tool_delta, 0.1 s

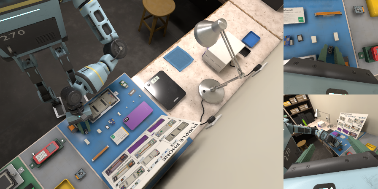R -478 631 222, 94 27 21, 21 2 -98, 110. L -158 1003 222, 24 81 -54, -92 1 -40, 22. Base. Camera 1027, 11 91 39, 99 -12 0

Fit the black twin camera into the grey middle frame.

R500500500 L498501505 B500500500
